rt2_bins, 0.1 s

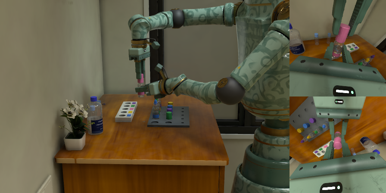R 551 -145 217, -1 -1 -100, 49 87 -1, 24. L 551 -146 158, 70 -69 -20, -70 -71 0, 27. Base. Camera 666 1384 520, -8 -96 -25, -100 9 -2

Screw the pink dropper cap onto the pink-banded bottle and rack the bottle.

0 128 128 128 127 127 87 223 128 128 128 128 128 128 215 128 128 128
